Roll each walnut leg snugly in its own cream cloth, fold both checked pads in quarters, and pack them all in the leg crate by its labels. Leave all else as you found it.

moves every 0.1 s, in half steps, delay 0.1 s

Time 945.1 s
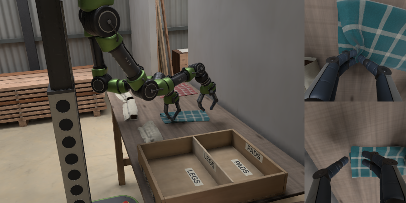C521 R570652616497600500401497486032t500475645i512524646m488524646e486601561 L520664615500600499597500523000t500513645i512495648m488497646e421615637

R480532496497506523500
R484534498498506521500
R488538497496506520500
R490540498497504518500
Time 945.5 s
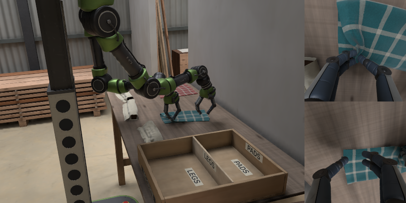C521 R566658615484599499402484489032t500475645i512524646m488524646e489599562 L520664615500600499597500523000t500513645i512495648m488497646e421615637

R494534500499502513500
R496528500499500508500
R497516501500500504500
hold
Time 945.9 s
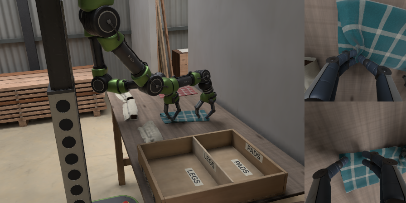C521 R565664615475597498404475491032t500475645i512524646m488524646e492597564 L520664615500600499597500523000t500513645i512495648m488497646e421615637

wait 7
R499500497
hold
Rt500500501
hold
hold
R496500499
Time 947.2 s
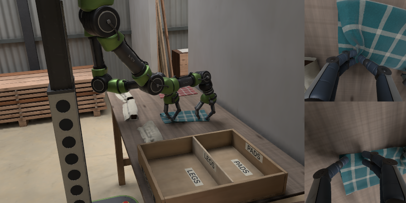C521 R565665615474597498404474491031t500475646i512524646m488524646e493596564 L520664615500600499597500523000t500513645i512495648m488497646e421615637

hold
Rt500499500
R499500502
R503500503
R506500507
R509500510t500499500
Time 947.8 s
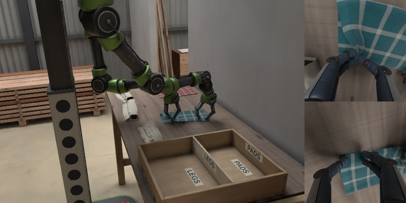C521 R565665616474597498404474491031t500476646i512524646m488524646e493596565 L520664615500600499597500523000t500513645i512495648m488497646e421615637

R510500513
R510500513t500498500
R510500513
R511502511
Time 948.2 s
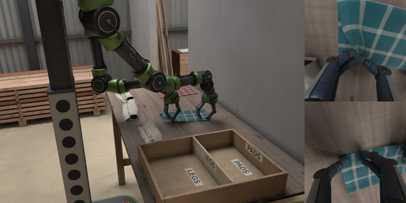C521 R567665618474597498404474491031t500476645i512524646m488524646e495594566 L520664615500600499597500523000t500513645i512495648m488497646e421615637

R508502507t500497500
hold
hold
hold
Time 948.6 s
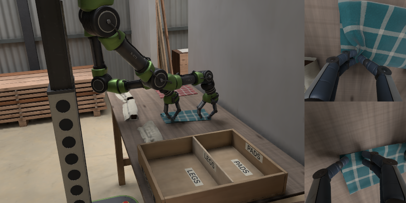C521 R569665619474597498404474491031t500476645i512524646m488524646e497591568 L520664615500600499597500523000t500513645i512495648m488497646e421615637

Rt500497501
hold
Rt500496501
hold
Rt500496501
R496502499501496496500t500497502
R497502497502490490500
R496504494504484484500
R496506494506480481500
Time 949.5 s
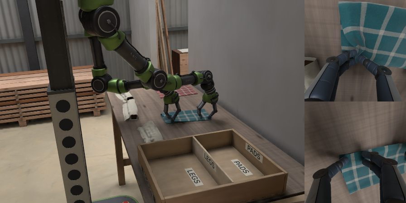C521 R569665619477597498403476489032t500475646i512524646m488524646e496593568 L520664615500600499597500523000t500513645i512495648m488497646e421615637

R497506492507478477500t500496501
R497506492508478475500
R497506492507478477500
R496506494506482481500
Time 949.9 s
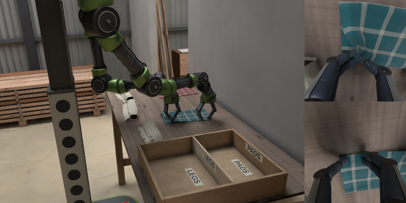C521 R569666618489599499403489477032t500475646i512524646m488524646e489599563 L520664615500600499597500523000t500513645i512495648m488497646e421615637

R498504495503488488500t500497500
hold
hold
hold
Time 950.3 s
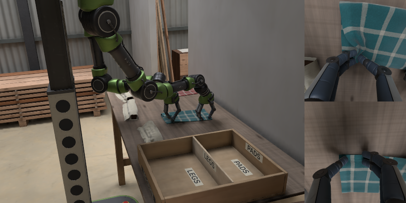C521 R569667618497600501405498469033t500474646i512524646m488523646e485602560 L520664615500600499597500523000t500513645i512495648m488497646e421615637

Rm500502501
Rt500499500
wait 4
Rt500499500m500502501
hold
hold
R497502497t500504500i500496500m500496500
R495502496m500495500
R493502495t500504500i500496500m500495500
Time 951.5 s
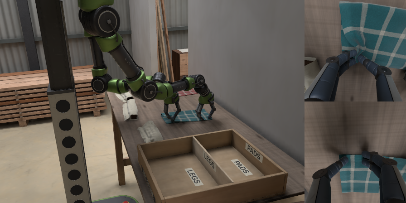C521 R569667618497600501405498469030t500476645i512522646m488522647e485602560 L520664615500600499597500523000t500513645i512495648m488497646e421615637

R491500496t500505500i500496500m500495500
R491502496i500496500m500495500
R491502496t500504500i500496500m500495500
R491502496t500505500i500496500m500495500
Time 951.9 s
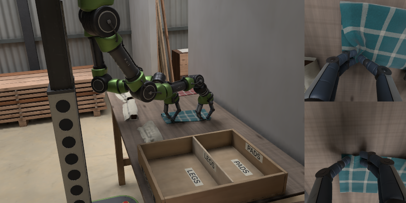C521 R568667618497600501405498469020t500481645i512518646m488517647e484603559 L520664615500600499597500523000t500513645i512495648m488497646e421615637

R489502496i500496500m500495500
R489502496t500505500i500496500m500495500
R489500496t500505500i500496500m500495500
Rt500505500i500495500m500495500
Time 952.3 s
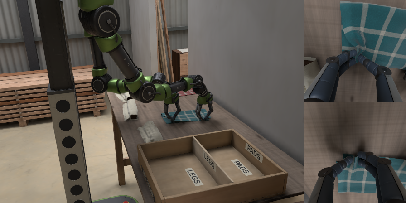C521 R567667617497600501405498469010t500486645i512513646m488512646e483604559 L520664615500600499597500523000t500513645i512495648m488497646e421615637

R495502496t500505500m500495500
Rt500505500i500495500m500495500
Rt500505500i500495500m500495500
Rt500506500i500495500m500494500
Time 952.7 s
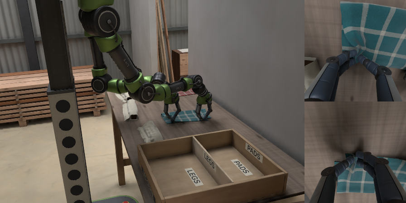C521 R566666617497600501405498469002t500490646i512509647m488509647e482604558 L520664615500600499597500523000t500513645i512495648m488497646e421615637

Rt500501499i500494499m500499499
Ri500492499
hold
Rt500505498i500497498m500497499
Rt500508497i500495497m500494498
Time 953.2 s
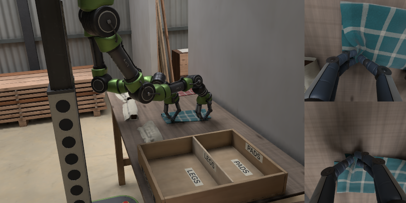C521 R566667617497600501405498469001t500489646i512506648m488509647e482604558 L520664615500600499597500523000t500513645i512495648m488497646e421615637

R496498499t500511496i500493496m500492498 L498498499
R496494499t500512495i500492496m500491497 L498496499
R497488501 L497492501
R499482504 L497488501
R497472507 L497484503
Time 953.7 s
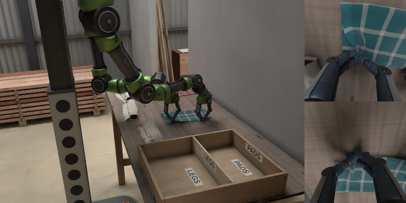C521 R566666617497600501405498469000t500490646i512507647m488508647e482604558 L520663615500600499597500523000t500513645i512495648m488497646e421615637

R497466512 L496480505
R496462516 L497476507
R497460523 L496472511
R494458530 L496468516
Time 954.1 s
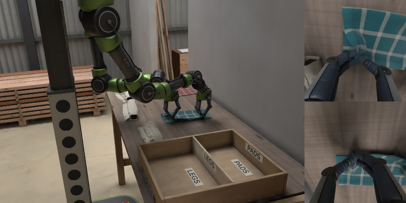C521 R566660619498600501405498469000t500490646i512507647m488508647e482604559 L520660617500600499597500523000t500513645i512495648m488497646e421615637

R494456541 L494462519
R493458545 L494460521
R494460547 L493462523
R495472535 L493474517
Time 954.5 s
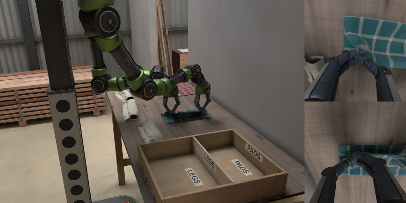C521 R565653626497600501405498469000t500490646i512507647m488508647e484602563 L519654620500600499597500523000t500513645i512495648m488497646e420615637

R498486521 L497488507
R501506503 L500504496
R504522489 L504520484
R506530481 L505528478
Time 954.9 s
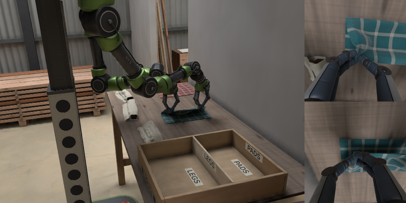C521 R565652629497600501405498469000t500490646i512507647m488508647e485600565 L519652621500600499597500523000t500513645i512495648m488497646e420615637

R506534479 L506532474
R505534478 L505532476
R504532480 L505532478
R503530482 L504528480
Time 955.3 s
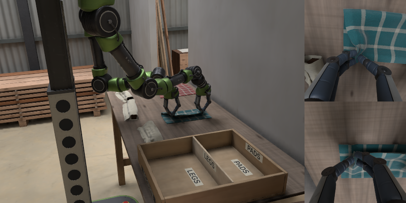C521 R566658626497600501405498469000t500490646i512507647m488508647e485601564 L520658617500600500597501523000t500513645i512495648m488497646e421615637

R502526484 L503526482
R501520487 L502520486
R502514490 L500514489
R500508494 L500508494
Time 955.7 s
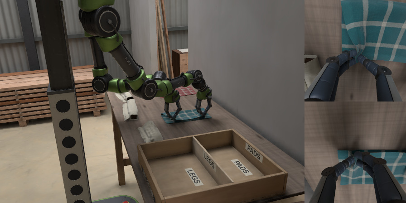C521 R567662624497600501405498469000t500490646i512507647m488508647e485601562 L521662615500600499597500523000t500513645i512495648m488497646e422615637

L499504497
hold
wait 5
Rt500509496i500493497m500493497 L496500499t500492497i500509496m500504498
R501500498t500500498i500502499m500502499 Lt500499499i500499498m500495500
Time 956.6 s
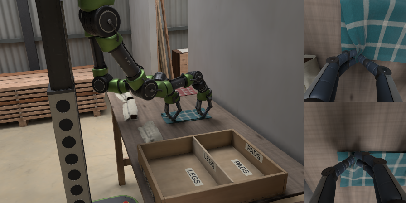C521 R567663623497600501405498469000t500490646i512507647m488508647e485601562 L521663614500600499597500523000t500513645i512495648m488497646e422615637

R501502498t500489500i500514500m500513500 L494502498t500509500i500485499m500483501
R503504499t500483500i500518500m500518500 L493504495t500513500i500479498m500479500
R504504500t500484500i500516500 L491504494t500513500i500481499m500482500
R507502499t500491500 L491504494t500507500i500489500m500490500
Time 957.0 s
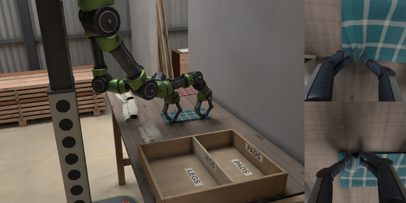C521 R567664623497600501405498469025t500478646i512520647m488520647e485601562 L521664614500600499597500523025t500523645i512481647m488481646e422615637

R509502499t500497500 L491502494
R509500499 L491502496i500499500
R508500501 L489500496
R510498502 L489500496
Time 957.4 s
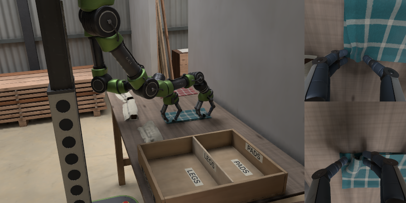C521 R569664623497600501405498469036t500473645i512526647m488526647e486600563 L519664613500600499597500523036t500527645i512474647m488475647e421615637

R510498502 L487498495
R510498502 L486498497
R507496503 L488498497
R506496502 L490496498
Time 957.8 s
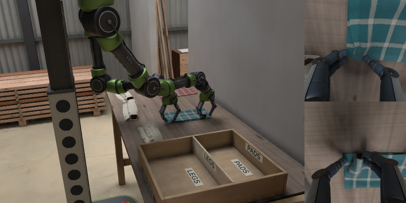C521 R571664623497600501405498469036t500473645i512526647m488526647e488599564 L518664613500600499597500523036t500527645i512474646m488474647e419615637

R504488500 L492488499
R504480500 L492480499
R503472499 L494472500
R501470498 L494470500
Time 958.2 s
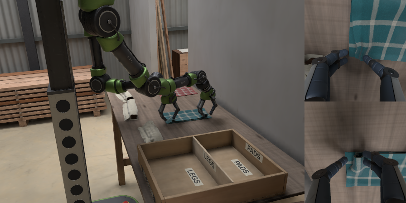C521 R572662624497600501405498469036t500473645i512526647m488526647e489598564 L516662613500600499597500523036t500527645i512474646m488474647e418615638

R499472497 L496472500
R499478497 L496478500
R499486497
L498492499
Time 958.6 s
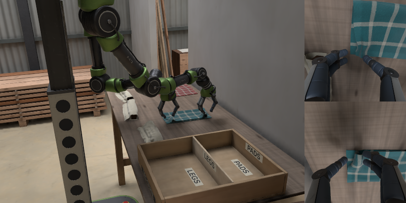C521 R573658624497600501405498469036t500473645i512526647m488526647e489599564 L516658613500600499597500523036t500527645i512474646m488474647e418615638

hold
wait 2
R498496495 L504498501t500504500i500496500m500496500
R497496490501502498500 L507498505
R497494481503504499500 L513496510
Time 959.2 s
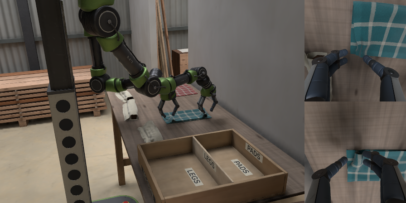C521 R573658623497600501405498469036t500473645i512526647m488526647e489599564 L516657613500600499597500523037t500528645i512473646m488474647e418615638

R497492475503506499500 L520494515m500498500
R496490466503508499500 L527494519500502500500
R496488457502510501500 L533494524
R492488449504510501500 L537494526
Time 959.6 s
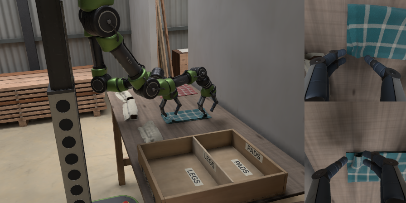C521 R572657620498600502404499472036t500473645i512526647m488526647e487600561 L519657615500600499597501522044t500531645i512470646m488470647e421615637

R491484447504510500500 L538494528
R487484441504510500500 L538496528
R486482438504512500500 L538496528501502498500
R484482438504512500500 L536498529
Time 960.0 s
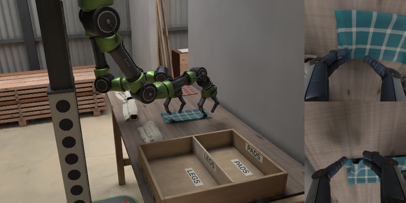C521 R571654611498600505403499477036t500473645i512526647m488526647e484604556 L526656620499600499598501522044t500531645i512470646m488470647e426615636

R481482434503512499500 L537498530
R468480429503512497500 L537502532
R452476422507514494500 L540504534
R429474415507516492500 L541508536
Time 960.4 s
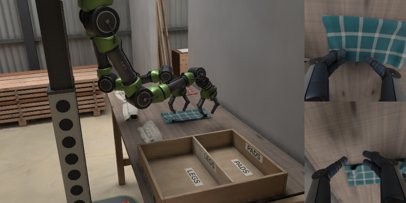C521 R568652600500600507401501484036t500473645i512526647m488526647e478608549 L532656625500600499598500521044t500531645i512470646m488470647e431614636

R409474409507516492500 L541510536
R398474411507516492500 L535516531
R393476418507516492500 L528518526
R398480431507514492500 L515522517
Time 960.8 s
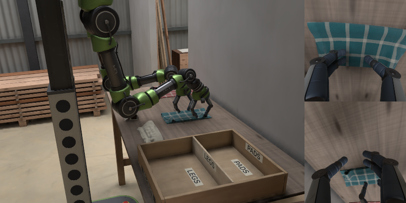C521 R555647586505599512400506494036t500473645i512526647m488526647e461614539 L539658631500600499598500521044t500531645i512470646m488470647e437613636

R408484444506512491500 L507524509
R425490457505508493500 L501524503
R439492469505506493500 L500522500
R454494479504504495500 L500518500
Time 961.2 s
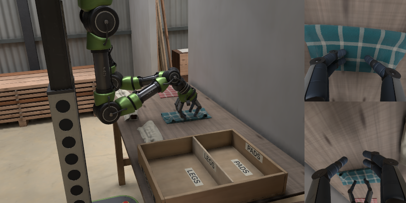C521 R540645576511598515401511501036t500473645i512526647m488526647e442615529 L542662633500600499598500521044t500531645i512470646m488470647e438613636

R467496487 L498514499
R479498494501502498500
L498504499
hold
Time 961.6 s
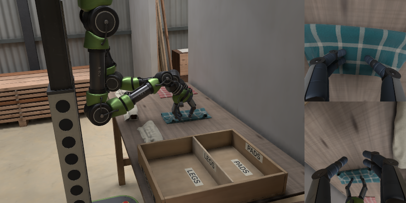C521 R534644573514598517401513503036t500473645i512526647m488526647e435614525 L542665633500600499598500521044t500531645i512470646m488470647e438613636

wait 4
L497498501
hold
hold
hold
L499502502
L499504502
